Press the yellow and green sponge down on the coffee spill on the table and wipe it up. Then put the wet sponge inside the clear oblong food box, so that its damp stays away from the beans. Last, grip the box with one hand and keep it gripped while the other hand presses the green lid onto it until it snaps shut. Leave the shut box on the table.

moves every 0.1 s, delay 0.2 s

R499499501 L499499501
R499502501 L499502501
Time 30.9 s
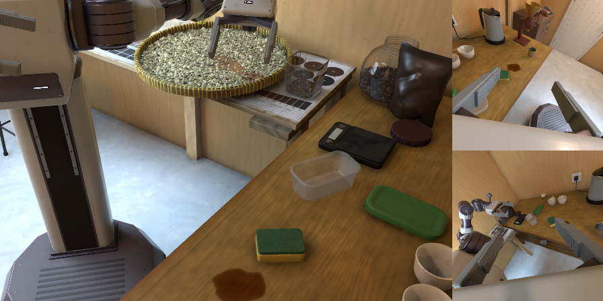C537 R423578422595529514507523403104e309585383 L508603465481549415403501523104e485604563

R498509501e500510500 L499509501e500510500
R498518501e500519500 L499517501e500519500
R499524500e500525500 L499523500e500525500
R499525500e500525500 L499525500e500525500
R499524501e500524500 L498524501e500524500
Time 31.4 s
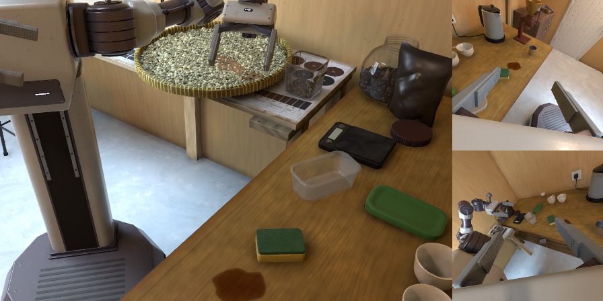C537 R423583422595529514507523403104e309589383 L508608465481549415403501523104e485608563

R498518502e500519500 L498518501e500520500
R498510501 L498509501e500512500
L499502501e501503500
R499499501 Le500499500
hold
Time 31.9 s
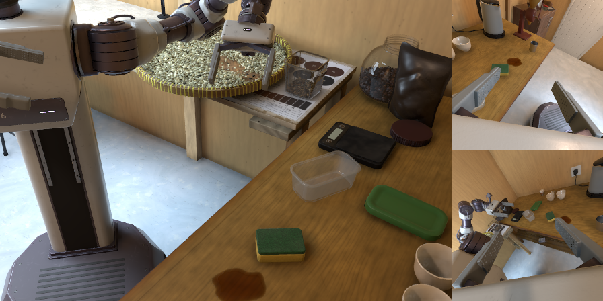C537 R423593422595529514507523403104e309600383 L508617465481549415403501523104e485619563

hold
L500500500
L504504494502499499500
L510508486504498499500
L518515476506497499500
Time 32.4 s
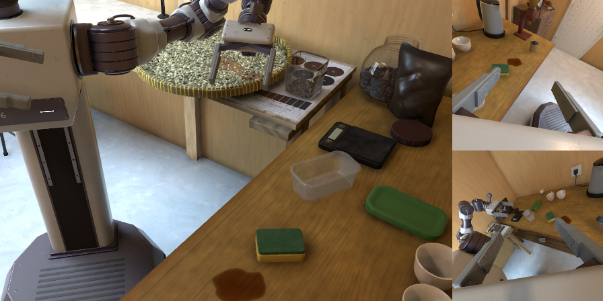C537 R423593422595529514507523403104e310600383 L508618465481549415403501523104e485619563

L524520468508495499500
L525524461509494498500e536490472
L523525458510494498500
L517527457510494498500
L512529456510494498500
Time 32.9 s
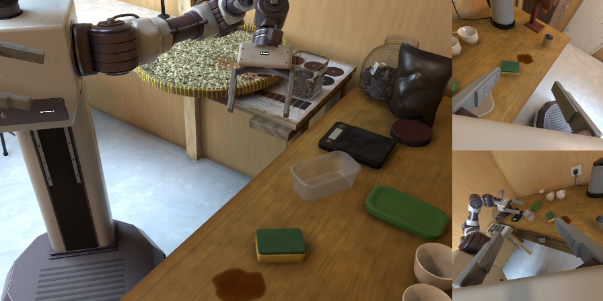C537 R423593422595529514507523403104e310600383 L519628449487560421401500516104e498614554

L506530455510493498500
L503530455511493498500
L502531456511493499500
L503531457511493499500
L506530460510494499500
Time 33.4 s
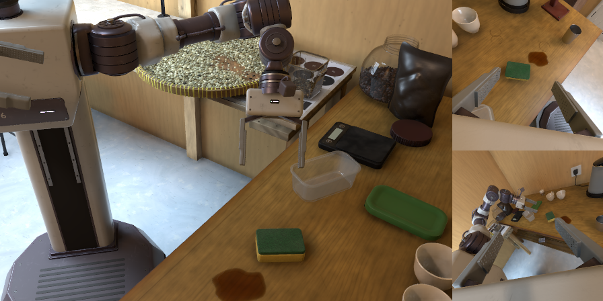C537 R423593422595529514507523403104e309600383 L525644425497575434400500505104e516607533

L507529466509495500500
L505525478506496500500
L502520489
L500513497500499499500
L500508500
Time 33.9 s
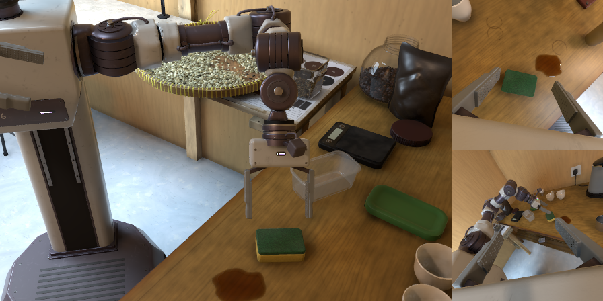C537 R423593422595529514507523403104e309599383 L528660408501584446400500497104e526605507

L500503501
hold
L499499501
hold
hold
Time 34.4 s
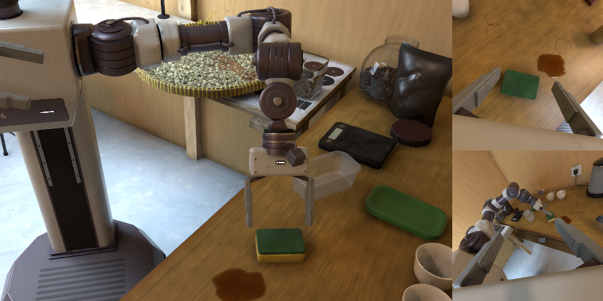C537 R423593422595529514507523403104e309599383 L528663408502584446400500496104e527605506

hold
L498498501
hold
hold
hold
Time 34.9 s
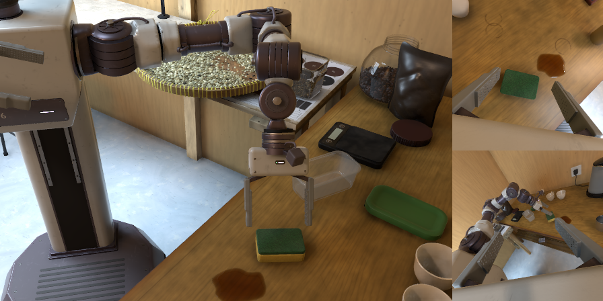C537 R423593422595529514507523403104e309599383 L528663408502584446400500496104e527605506

L501504501
L503511502501500500500
L504518503
L504523502
L502524501
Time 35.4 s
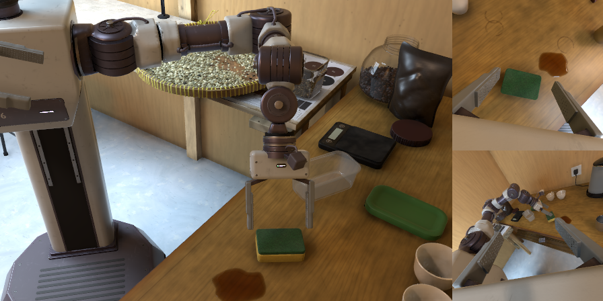C537 R423593422595529514507523403104e309599383 L529666408502584447400500496104e526605507

L500524501
L499520501
L499515501
L499507501
hold
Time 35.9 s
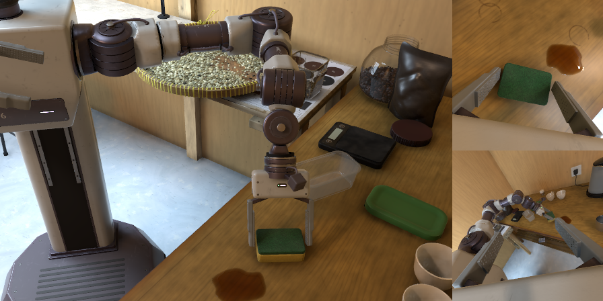C537 R423593422595529514507523403104e309599383 L530679408502585447400500496104e527605507

L499499501
L499499501500500500476
hold
hold
hold
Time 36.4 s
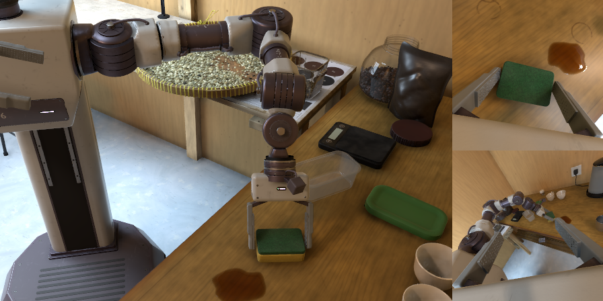C537 R423593422595529514507523403104e309599383 L530680409502585447400500496103e527606507

hold
hold
hold
hold
L499490500
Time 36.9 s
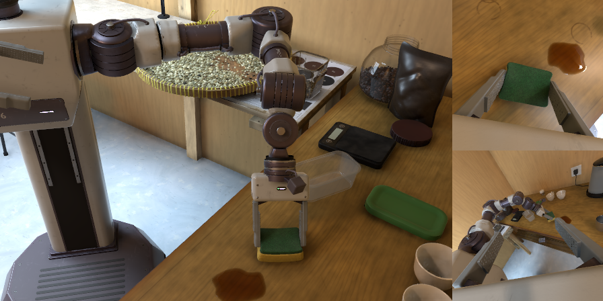C537 R423593422595529514507523403104e309599383 L530680408502585447400500496081e527606506

L496481497
L485481486
L472486473
L464493464
L462499462
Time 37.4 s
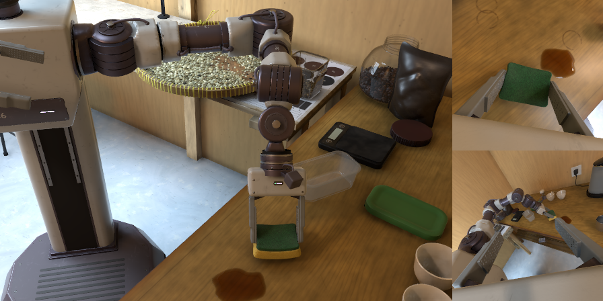C537 R423592422595529514507523403104e309599383 L526674404502584446400500496081e527606505

L465503466e502506455
L472506473e500504463
L484512485e500503478
L493517496
L503513506
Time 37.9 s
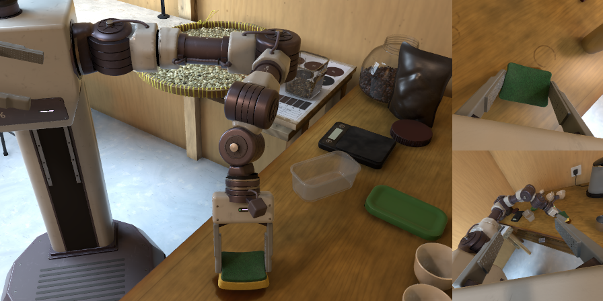C537 R423593422595529514507523403104e310599383 L510675387502585447400500496081e529609483

L506507514499500500500
L500504517
L490501514
L482500503
L481500491
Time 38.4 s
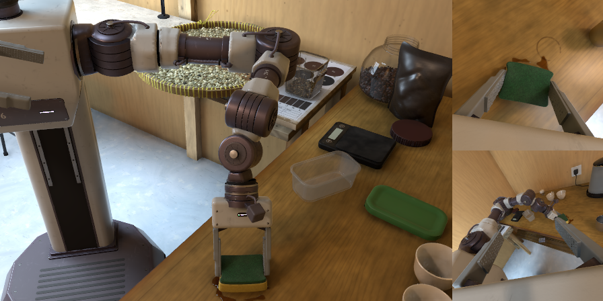C537 R423593422595529514507523403104e310599383 L510681391502584446400500496081e529610486

L486500482
L494500477
L504500478
L513499482
L520499491
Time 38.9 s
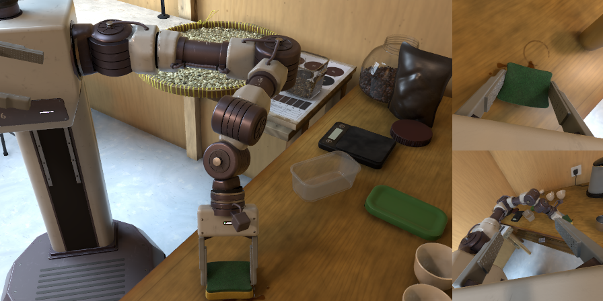C537 R423593422595529514507523403104e310599383 L504681384502584446400500496081e528611478

L522499502
L519499513
L512500520
L502500524
L495496524
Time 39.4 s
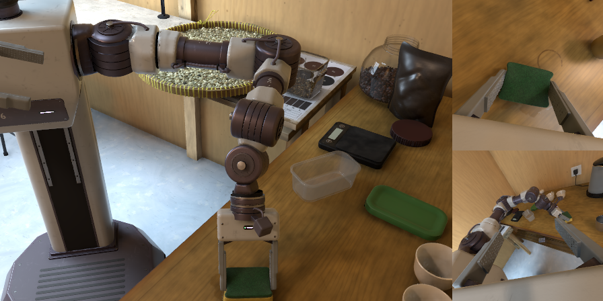C537 R423593422595529514507523403104e310599383 L514681384502584446400500496081e528611479

L494482517
L499468511500499500500
L508464519501496500500
L517470534502492500500
L525477545502490500500
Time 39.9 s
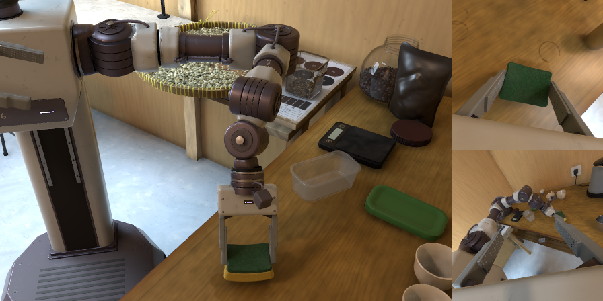C537 R423593422595529514507523403104e310599383 L514672393503584446400500495081e529608489

L528482549501490500500
L529484549501489500500
L529486549502489501500e490499540
L528489550502489501500e487498542
L526493551502489500500e483486544
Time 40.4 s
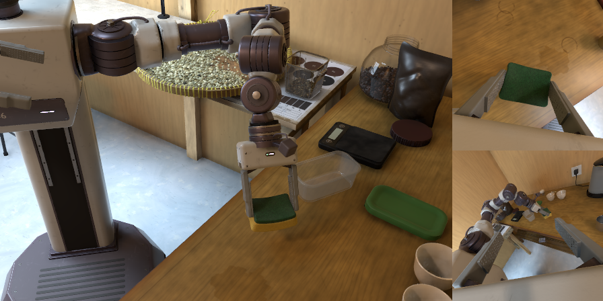C537 R423593422595529514507523403104e310599383 L527662417512586450403500477081e526605509

L523493550502490500500e480477542
L520491547502490500500
L515492536501492500500
L509495525501495500500e489491517
L506497516501497500500e492489511
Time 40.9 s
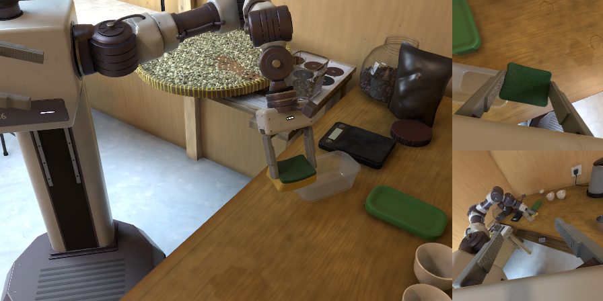C537 R423592422595529514507523403104e309600383 L540658442520587455409500459081e516598531

L503497510e494489507
L501498505500499500500
hold
L499499501
hold
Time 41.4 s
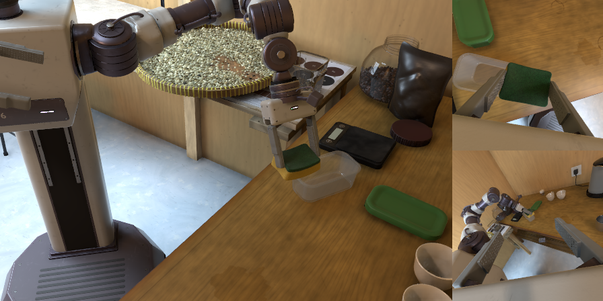C537 R423593422595529514507523403104e309600383 L542657448522588457410500455081e512594537

L500499502
L507499505
L516499509
L528500515
L537502519
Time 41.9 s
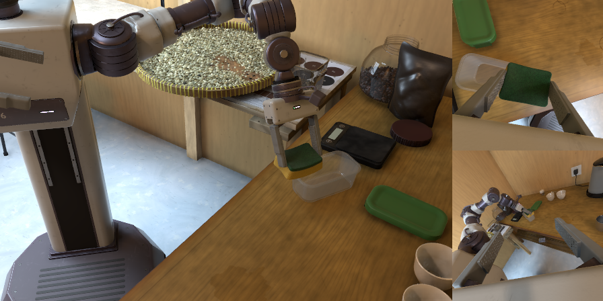C537 R423593422595529514507523403104e309600383 L544657450522588457411500455081e512594538

L535508519
L528515515
L515524509
L504529503e503512498
L499530501e503513498
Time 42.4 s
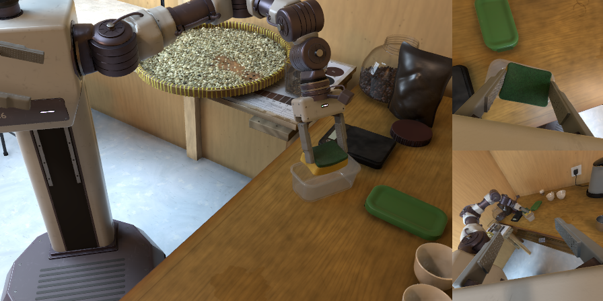C537 R423593422595529514507523403104e309600383 L561662458521588457410500455081e511594539

L499526500e502511500
L499523501
L498519501500499500518
L499510501
hold
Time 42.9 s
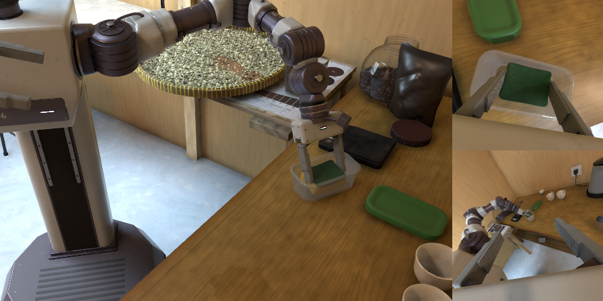C537 R423593422595529514507523403104e309600383 L561677458522588457411500455081e512599538

L499499500
hold
hold
hold
hold
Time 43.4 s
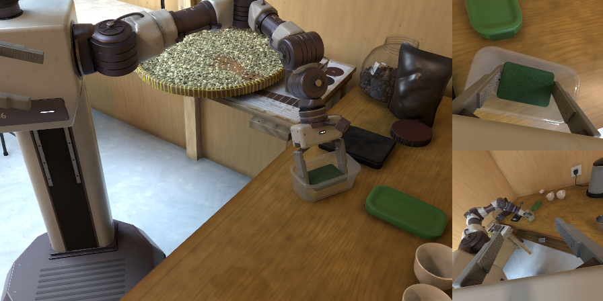C537 R423593422595529514507523403104e309600383 L561679458522588457411500455099e512600538

L499490501
L499479501
L499465501
L499457501
L500462501499494500500
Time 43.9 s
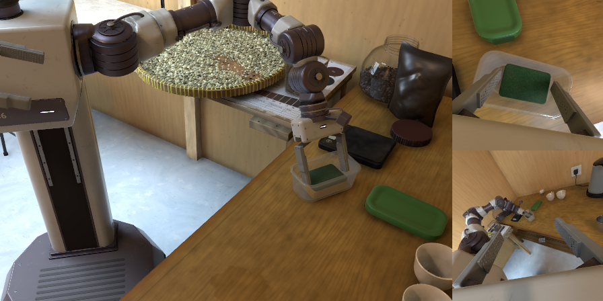C537 R423593422595529514507523403104e309600383 L561673458522588457411500455099e512598538

L501474500499487500504e500498500
L501487500500483499500
L502496501500482499505
L501499501499481500500
L501499501499481499500
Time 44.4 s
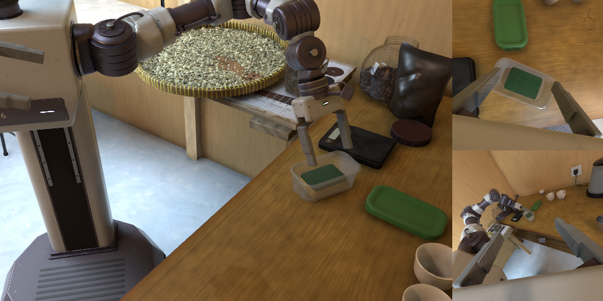C537 R423593422595529514507523403104e309600383 L562660458530587462421501439104e511595539

L501500502500481499500
L501500502500481499500
L501499502499481499500e507492486
L500499503499481499500e506484484
L499499503500481499500e506479481
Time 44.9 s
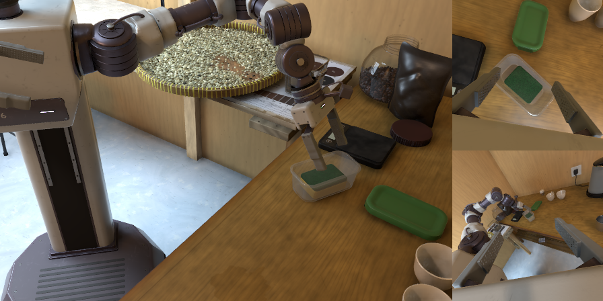C537 R423593422595529514507523403104e309600383 L563660459543586474447500415104e514593535

L500500502500481499500e507480478
L500500502500481499500e507481477
L500500503500481500500e507482474
L499500503500481499500e507485473
L499499503500481499500e507487471
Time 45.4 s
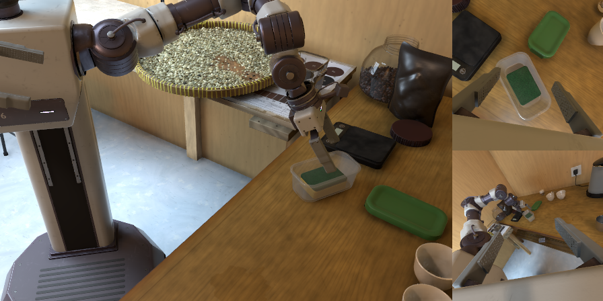C537 R423593422595529514507523403104e309600383 L563660460551585489479500402104e517584525

L499499503500481499500e506487471
L499499503500481499500e505487469
L498500503500481499500e503487469
L498500503500481499500e501486468
L498499503500482499500e500487469
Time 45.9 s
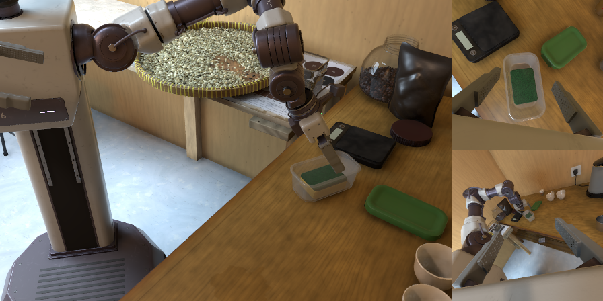C537 R423593422595529514507523403104e309599383 L563660461553585508514500401104e520576510

L498499503500484499500e499488472
L498499503500488500500e498489478
L498499502500492500500
L498499501500495500500e498495488
L499499501500497500500e497493490
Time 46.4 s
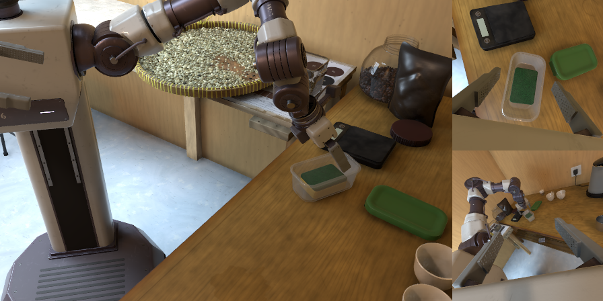C537 R423593422595529514507523403104e309599383 L563660462549584522541500409104e520569495

hold
hold
hold
L499506501e500500493
L500514501e501500489
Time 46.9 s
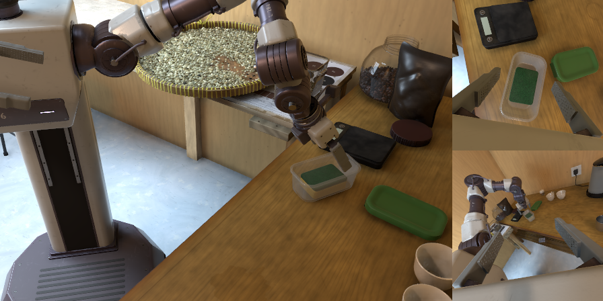C537 R423593422595529514507523403104e309599383 L563661462548584524545500411104e519566492

L500520501500500499500e504506489
L500522501e506512491
L499521501
L499516501
L499508501
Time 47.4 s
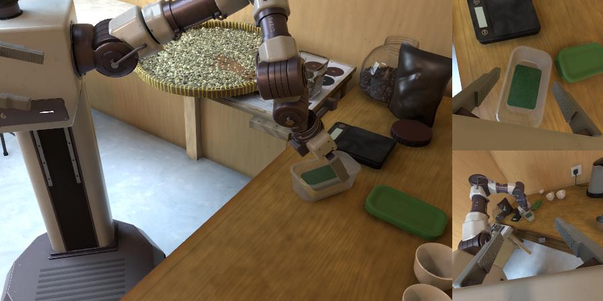C537 R423593422595529514507523403104e309599383 L563670462549584525545500411104e520569488

L499502501
hold
L499499501500500500479
hold
hold
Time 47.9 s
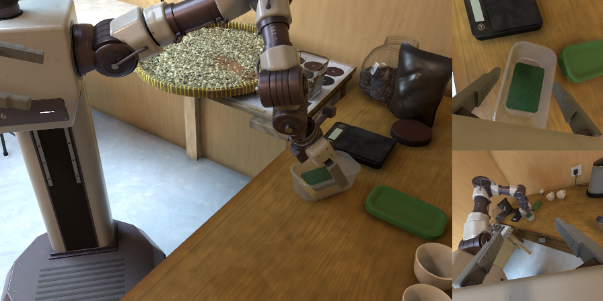C537 R423593422595529514507523403104e309599383 L563673462549584524545500411104e521572487

hold
hold
hold
hold
L499498501500500500504
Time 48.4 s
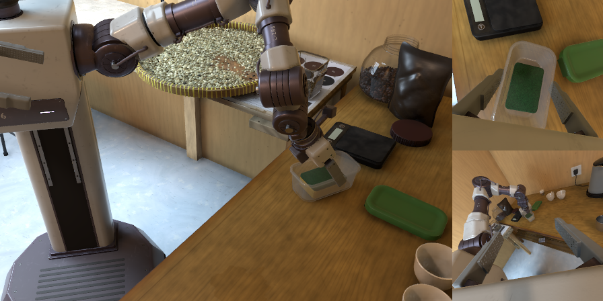C537 R423593422595529514507523403104e309599383 L563673462549584525545500411090e521572487

hold
hold
hold
hold
R505505498499501500500 L498490500
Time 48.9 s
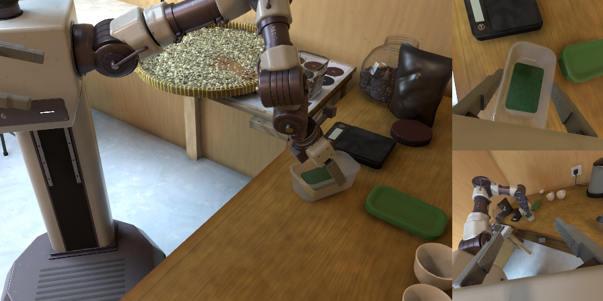C537 R423593422595529514507523403104e309599383 L563673462549584525545500411090e521572487

R513511495498503500500 L496481498499501500500
R523519492498504501500 L487478488499505500500e489477492
R530526489497506502500 L477480477500510500500e486474482
R534532487497507502500 L469488467501514500500e489482475
R535535488496507501500 L466496460500516500500e492491473
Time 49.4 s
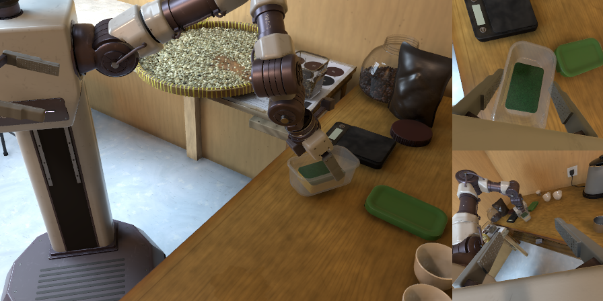C537 R430599420595531509503520402104e316601381 L560666459550584521540499408090e519566487

R536537492496507501500 L466499455500517500500
R534539495496508502500 L468500453500518501500
R532540499496508502500 L468500454500517501500e493499468
R530542502496508502500 L466500455499517500500
R528544505496508503500 L462499457499517500500
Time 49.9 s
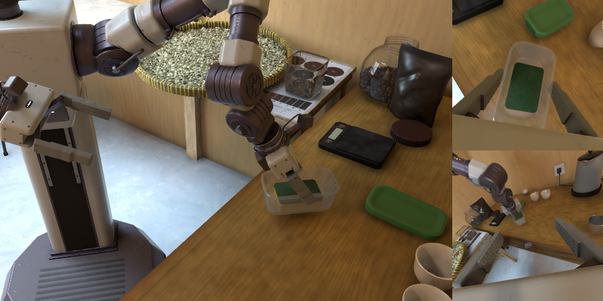C537 R449618414594534495490514401104e338611379 L544665436554584507511501401090e513560472

R525545506496508503500 L458499460499517500500e486498467
R521546509496509503500 L456499464500517500500e490504472
R518547511496509503500 L455500468500517501500e490506473
R514546512496509503500 L458501473500515501500e489505474
R509543511497509503500 L463502479499513500500e492508477
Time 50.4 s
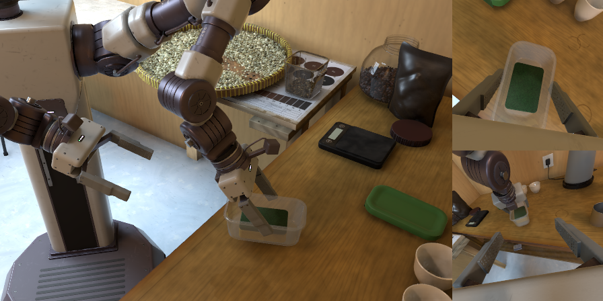C537 R463642417590538479475506403104e360627384 L523665414554584490480500402090e507559455

R505535510497507503500 L473507485499509500500e495512480
R503523507498505502500e505516509 L484512492500505500500
R501511504e499508503 L493515497
Re498502500 L497515499500501500514
R498499501 L499508500
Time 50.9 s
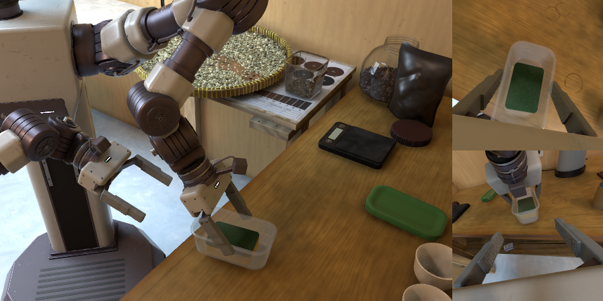C537 R468660421585541466463500407104e370642392 L509670406551584480464500407090e503563442

L499502501
hold
hold
hold
hold
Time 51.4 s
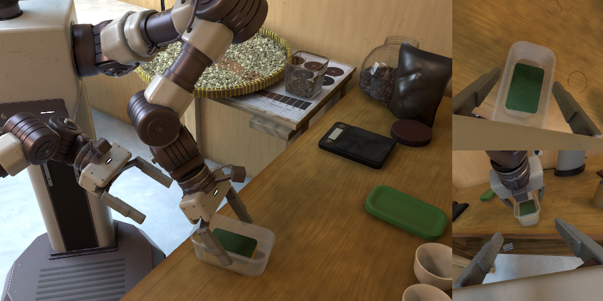C537 R468661421585541467463500407104e369642392 L509673405551584480463500407104e502566440

hold
R506498499 L499490501
R513500496 L501480501
R522503493 L510472503
R527507491 L522471506500501500500
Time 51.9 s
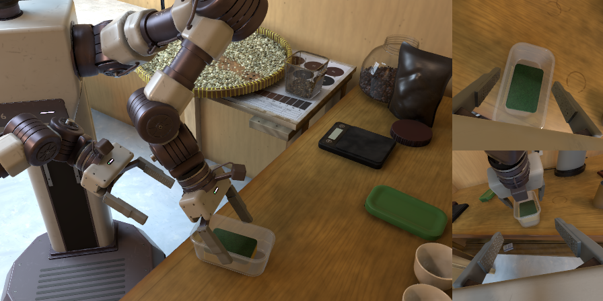C537 R470661421585541467463500407104e369640392 L509671405551584480463500407104e502565440

R523516492 L537480509499502500500
R514523495 L549491512499503500500
R507522497 L553497514500504499500e530519554
R504515498 L553497515500504499500e523519552
R501510499 L551496518500503499500e522527553
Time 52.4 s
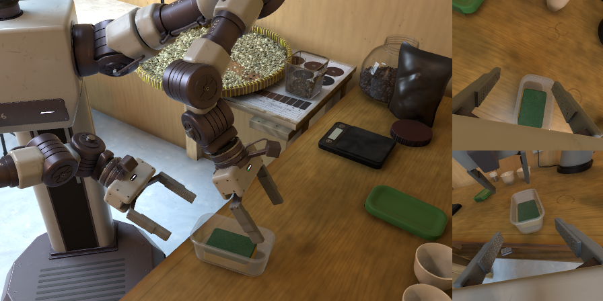C537 R481669417585541466463500407104e374628389 L526662409549584478460499408104e513564463

R500506500 L550497521499503499500
L551499522499503498500
L550501521500503498500e509533540
L551502520500503499500e502516530
L552501519500503499500
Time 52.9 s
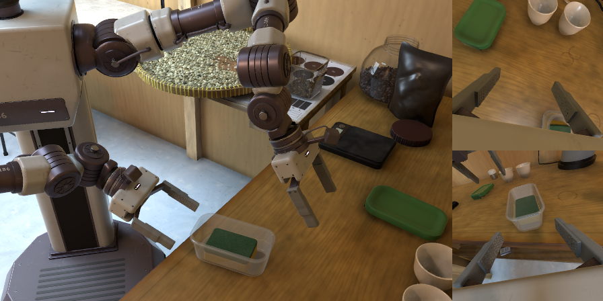C537 R482673416585541467463500407104e376626390 L554661419548584474454499411104e524580492

L552500519500503498500
R499500501 L553500520500503498500
L554500520500503499500
L553499519500503499500
R499499500 L549500517499503498500
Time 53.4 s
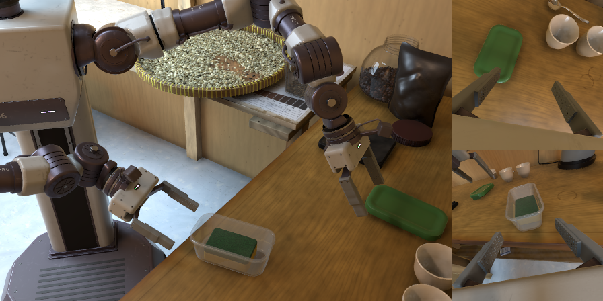C537 R481673416585541467463500407104e376625390 L581663429547584471448500414104e524584503

L543502515499502498500e504511490
L530507512500501499500
L516510507500501499500
R499499501 L506509503
L501506502
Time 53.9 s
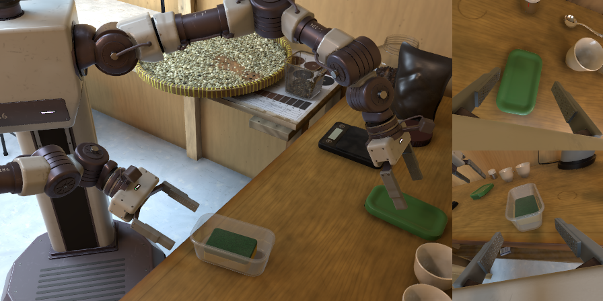C537 R482673416585541467463500407104e376626390 L602667436545583469444499417104e526589500

L499503502
hold
L498498501
hold
hold
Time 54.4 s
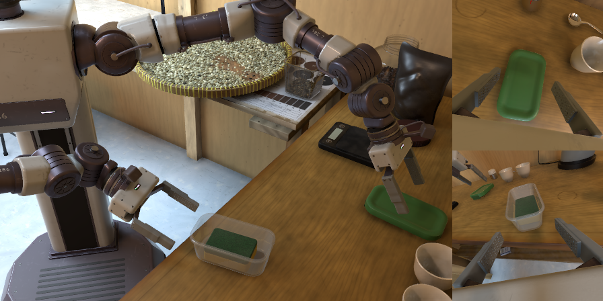C537 R482673416585541467463500407104e376626390 L603670436546583469444500417104e526592499

hold
R498499501
L498498502
R498499501
hold
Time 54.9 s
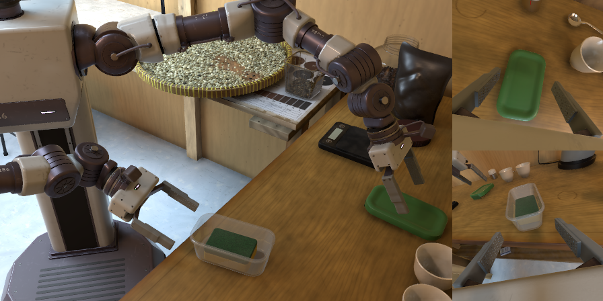C537 R481673416585541467463500407104e376626390 L603670436546583469444500417104e526591499

R499499501
hold
R502501500 L499504502
R507504497 L500512503
R513508495 L501518503
